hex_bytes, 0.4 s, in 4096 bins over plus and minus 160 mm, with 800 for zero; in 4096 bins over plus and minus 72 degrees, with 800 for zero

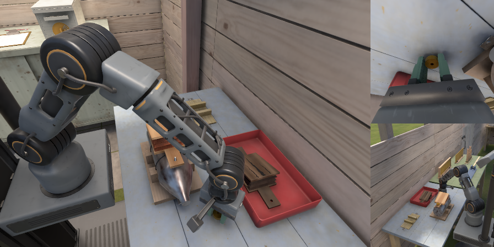R 85 536 266, 0 100 0, -84 0 54, 27. Camera 564, -1 64 77, 100 1 0

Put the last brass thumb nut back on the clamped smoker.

8018035EE80280065FFFF
